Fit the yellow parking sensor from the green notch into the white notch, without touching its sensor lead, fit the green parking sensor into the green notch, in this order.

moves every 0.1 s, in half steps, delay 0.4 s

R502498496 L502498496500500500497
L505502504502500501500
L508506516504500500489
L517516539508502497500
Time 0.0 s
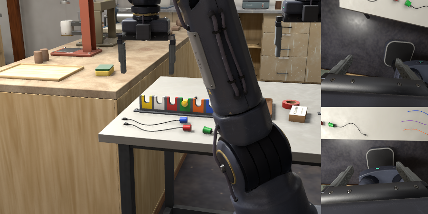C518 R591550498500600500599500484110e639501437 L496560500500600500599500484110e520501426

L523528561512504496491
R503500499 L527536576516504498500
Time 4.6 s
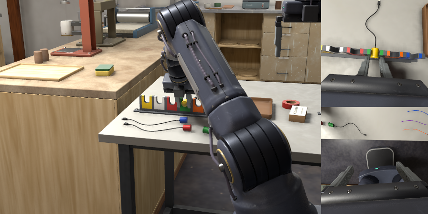C518 R591550498500600500599500484110e639501436 L524609585513586549597500474021e517528484

L503486499
L503472499
L502462496
L499456497
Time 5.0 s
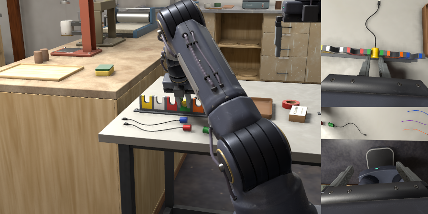C518 R591550498500600500599500484110e639501436 L524609585513586549597500474020e517528484

L488446502
L472442506
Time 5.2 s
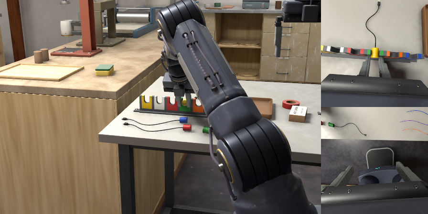C518 R591550498500600500599500484110e639501436 L525607585513586549597500474020e517527483

L446458510
L426482517
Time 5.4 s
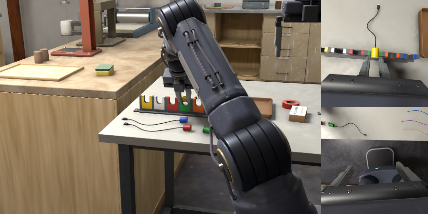C518 R591550498500600500599500484110e639501436 L524602585513586549597500474020e517525482

L421502520
L429512516500500500500
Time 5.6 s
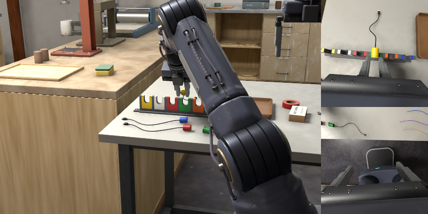C518 R591550498500600500599500484110e639501436 L522596586513586549596500474020e517525481

L453522509
L480526502
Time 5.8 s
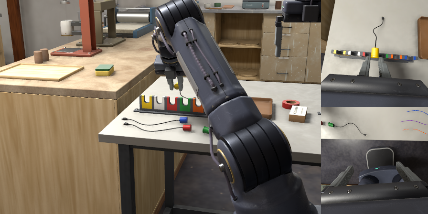C518 R591550498500600500599500484110e639501436 L514594588513586549596500474020e514528482

L494522500
L501514498
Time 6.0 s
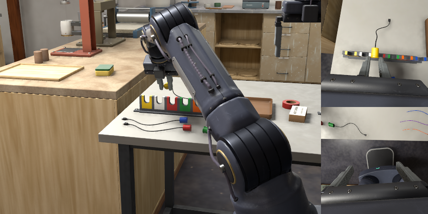C518 R591550498500600500599500484110e639501436 L505596590514586549596500474020e511532485

hold
hold
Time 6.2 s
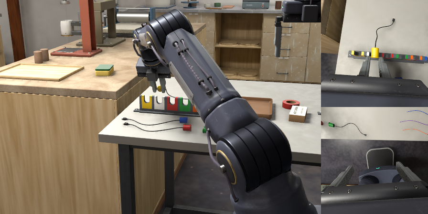C518 R591550498500600500599500484110e639501436 L503599591514586549596500474020e510535486

hold
hold
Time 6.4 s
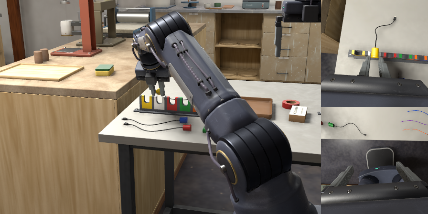C518 R591550498500600500599500484110e639501436 L502601591514586549596500474020e510535486

hold
hold
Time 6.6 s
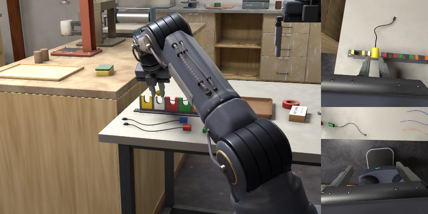C518 R591550498500600500599500484110e639501436 L502601591513586549596500474020e510535486

hold
L501508498500502500500
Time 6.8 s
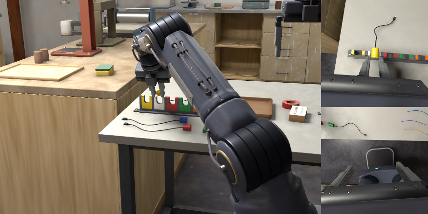C518 R591550498500600500599500484110e639501436 L502601591513586549596500474020e510535486

L501520498500504500500
L500526500
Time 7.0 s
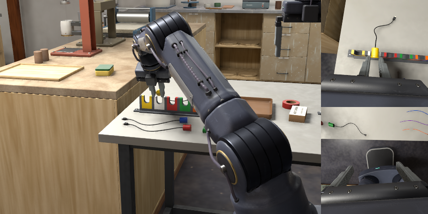C518 R591550498500600500599500484110e639501436 L502601591513586549596500474020e510535486

L501528498
L502522496502500501500
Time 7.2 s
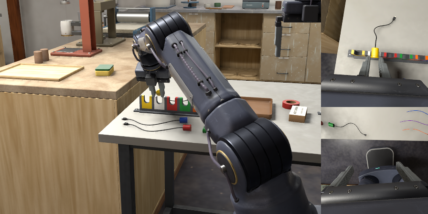C518 R591550498500600500599500484110e639501436 L502602591514586549596500473020e510536486

L502514496
L501506498
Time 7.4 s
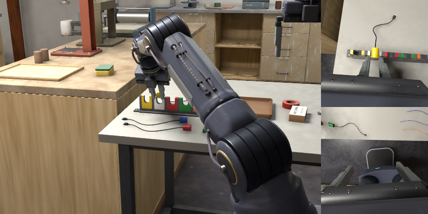C518 R591550498500600500599500484110e639501436 L502605591514586548596500472020e509537487

L503504499
hold
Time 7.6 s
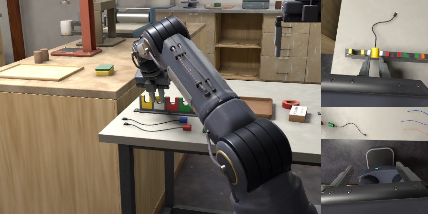C518 R591550498500600500599500484110e639501436 L502608591514586549596500472020e509538487

hold
hold
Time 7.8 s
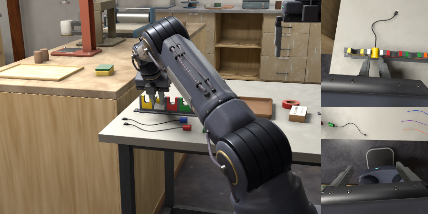C518 R591550498500600500599500484110e639501436 L502609591514586549596500472020e508538487

hold
hold
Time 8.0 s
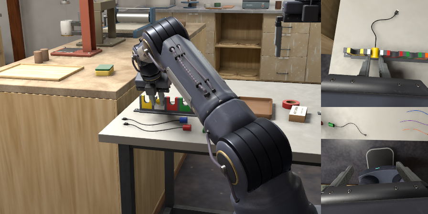C518 R591550498500600500599500484110e639501436 L502609591514586549596500472020e508538487

L501498498500500500517
hold
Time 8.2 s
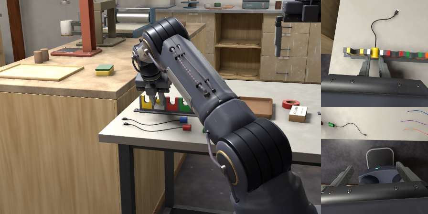C518 R591550498500600500599500484110e639501436 L502609591514586549596500472020e508538487

hold
hold
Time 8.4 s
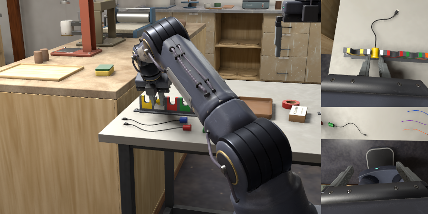C518 R591550498500600500599500484110e639501436 L502609591514586549596500472020e508538487

hold
hold
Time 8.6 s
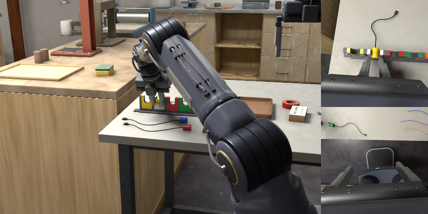C518 R591550498500600500599500484110e639501436 L502609591514586549596500472020e508538488

hold
hold
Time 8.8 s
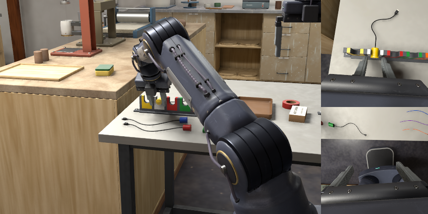C518 R591550498500600500599500484110e639501436 L502609591514586549596500472037e508538488

L500484489500502500500
L499472482499506502500
L498468480496514505500
L498470478494522509500
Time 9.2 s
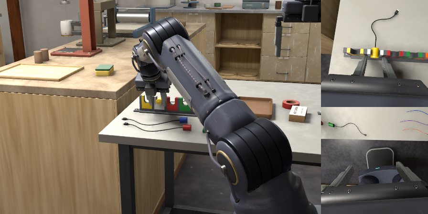C518 R591550498500600500599500484110e639501436 L502609591514586549596500472037e508538488

L500474478494528510500
L503476477493532512500
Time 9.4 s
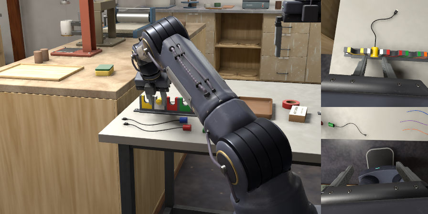C518 R591550498500600500599500484110e639501436 L502607589515586548595500470037e508536486

L505480476492532510500
L510480476492532510500
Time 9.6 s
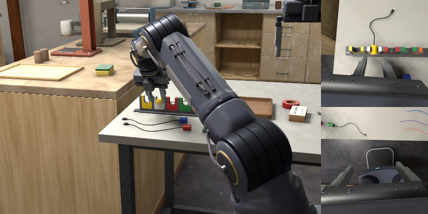C518 R591550498500600500599500484110e639501436 L501604587516588545593502463037e508536485

L512484475493534508500
L514486476493534508500
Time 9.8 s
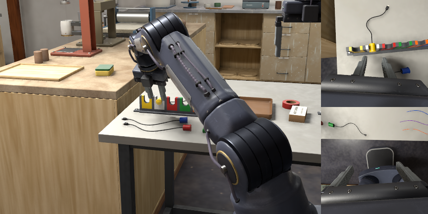C518 R591550498500600500599500484110e639501436 L502602585517590541587505452037e508535485

L515490474493534506500
L519490475493534506500
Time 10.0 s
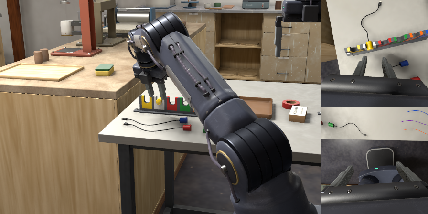C518 R591550498500600500599500484110e639501436 L502600583519591536581507442037e508535485

L519492473495532507500
L522494472496534505500
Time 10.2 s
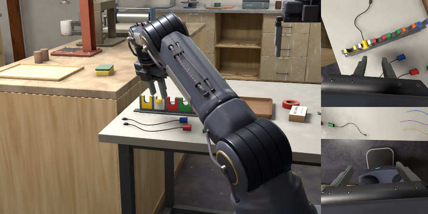C518 R591550498500600500599500484110e639501436 L503598580520593531572507431037e508536485

L522496472495534502500
L525498471495534502500
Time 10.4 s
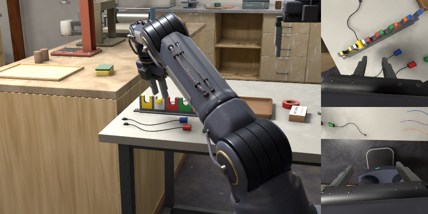C518 R591550498500600500599500484110e639501436 L505598578522594526563507423037e508536485

L527498472495534502500
L525496471496534500500
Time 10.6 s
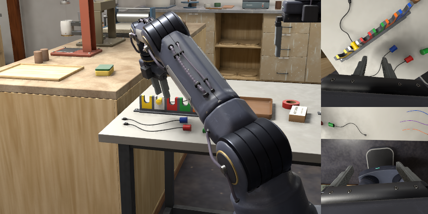C518 R591550498500600500599500484110e639501436 L507597575523595522553507415037e508535485

L525498471496536500500
L525498471496534500500
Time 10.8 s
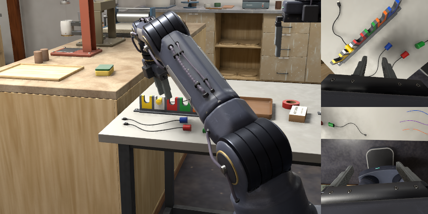C518 R591550498500600500599500484110e639501436 L510597572525595517541505409037e508534485

L527498472494534498500
L527500470495534496500
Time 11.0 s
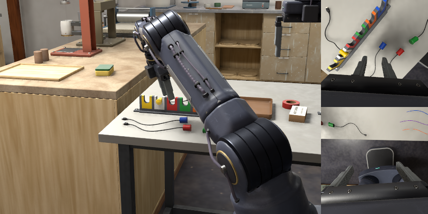C518 R591550498500600500599500484110e639501436 L512597569526596512529504404037e509534485

L527502470497534497500
L527502470497534497500
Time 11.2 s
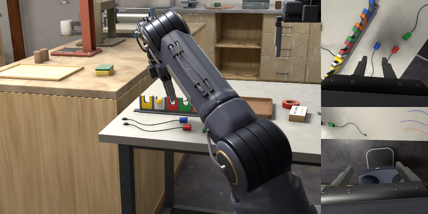C518 R591550498500600500599500484110e639501436 L515597566527596507516502401037e509534484

L528504468498536495500
L528508468497534492500
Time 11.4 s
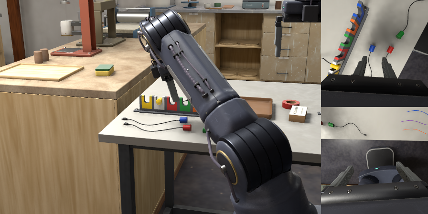C518 R591550498500600500599500484110e639501436 L518597563529596501503500400037e509534485

L530512469497534492500
L534518469499534493500
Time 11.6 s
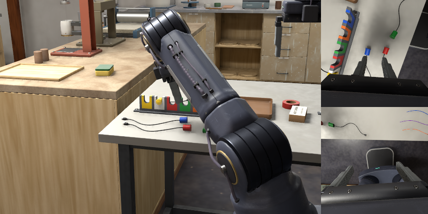C518 R591550498500600500599500484110e639501436 L520598560530595496490499400037e509534484

L538530466499532493500
L538540466499528493500
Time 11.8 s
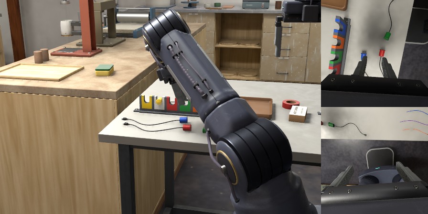C518 R591550498500600500599500484110e639501436 L523599557532594491477499403037e508534484

L529538475499518493500
L523532481500510496500e490512503
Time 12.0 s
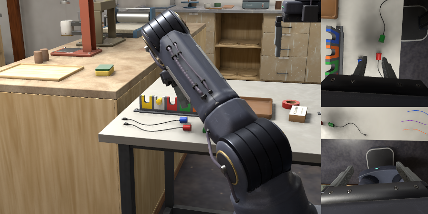C518 R591550498500600500599500484110e639501436 L527601554533593486465499406037e508534484

L513522490
L507512492
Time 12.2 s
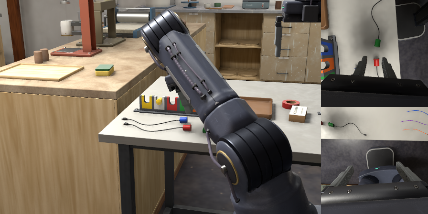C518 R591550498500600500599500484110e639501436 L531605550534592482455500411037e508534484

hold
hold
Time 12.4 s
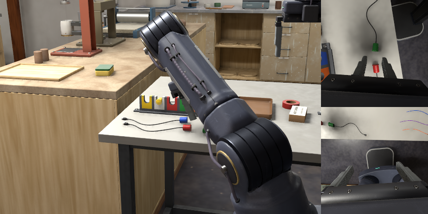C518 R591550498500600500599500484110e639501436 L533609549535592480451500413037e507535484

hold
L506508496
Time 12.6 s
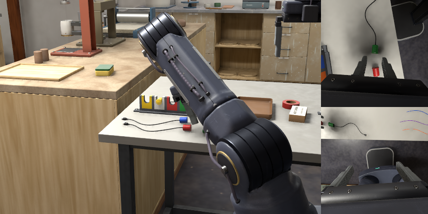C518 R591550498500600500599500484110e639501436 L534611548535592480451500413037e506536484

L509518493
L509524493
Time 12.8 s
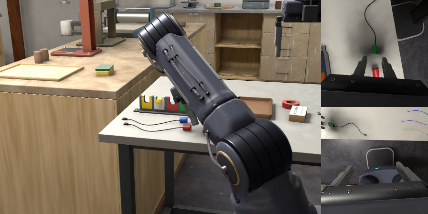C518 R591550498500600500599500484110e639501436 L534611548535592480451500413037e506536484

L509522493
L507514494501500503500
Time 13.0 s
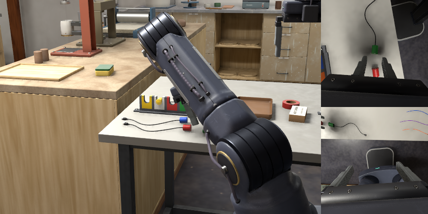C518 R591550498500600500599500484110e639501436 L534612548535592481451500413037e506536484

L506508496
L505504498
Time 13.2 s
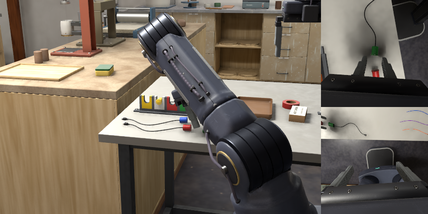C518 R591550498500600500599500484110e639501436 L535614547535592480451500413037e506536484

L503502497
hold
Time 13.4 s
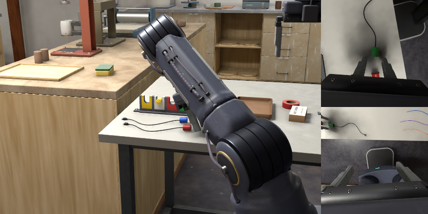C518 R591550498500600500599500484110e639501436 L536617547534592481451500413037e506536484

hold
L501498498500500500462
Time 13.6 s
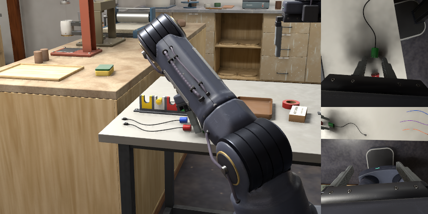C518 R591550498500600500599500484110e639501436 L536617547534592481451500413037e506536485

hold
hold
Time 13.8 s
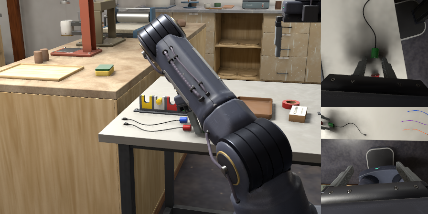C518 R591550498500600500599500484110e639501436 L536617546534592481451500413037e506536485

hold
hold
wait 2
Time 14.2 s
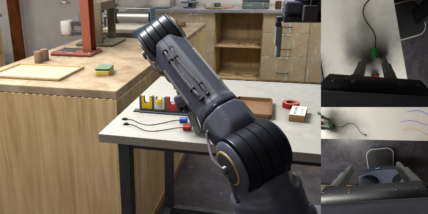C518 R591550498500600500599500484110e639501436 L536617546534592481451500413037e506536485

hold
L503484499
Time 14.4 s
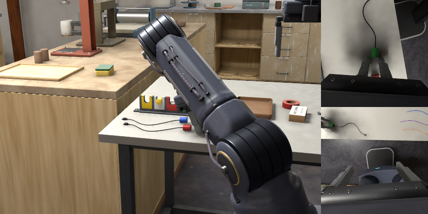C518 R591550498500600500599500484110e639501436 L536617546534592481451500413021e506536485

L503466499500498500500
L503450499501490503500
L501440498504480506500
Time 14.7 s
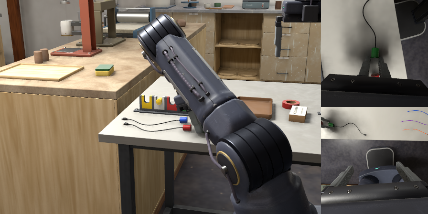C518 R591550498500600500599500484110e639501436 L536617546534592481451500413021e506536485

L500432500506472507500
L501430503507468505500
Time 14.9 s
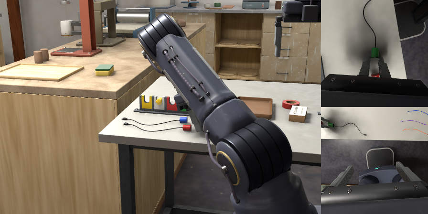C518 R591550498500600500599500484110e639501436 L536614547534592481451500413021e506535484

L501430503505466504500
L501432503505466504500
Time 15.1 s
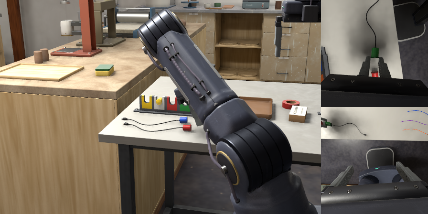C518 R591550498500600500599500484110e639501436 L536608547534593484458500409021e507531481

L502432501505466504500
L501432503507466503500
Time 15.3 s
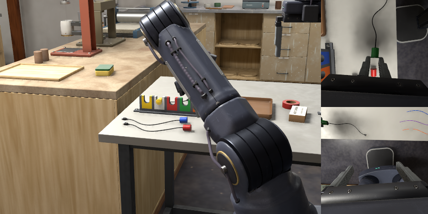C518 R591550498500600500599500484110e639501436 L536601547533594491469502405021e508526477

L501432503508468501500
L501430503506468500500
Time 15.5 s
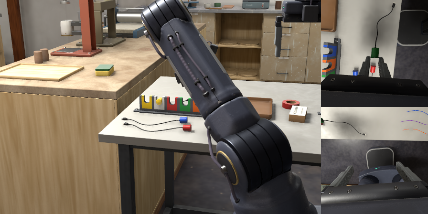C518 R591550498500600500599500484110e639501436 L536594548533594497481503402021e509522473

L501430503506466500500
L501434503507466499500
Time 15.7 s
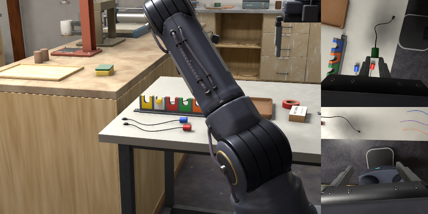C518 R591550498500600500599500484110e639501436 L536586548531595503494505400021e511519469

L501434507508466497500
L501436509508468497500
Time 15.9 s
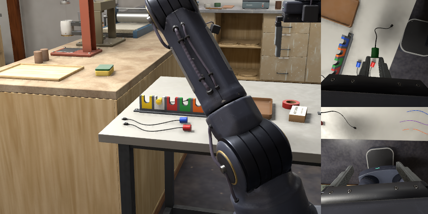C518 R591550498500600500599500484110e639501436 L536579549531595509506508401021e512515465

L502444516509468495500
L502448520509468495500
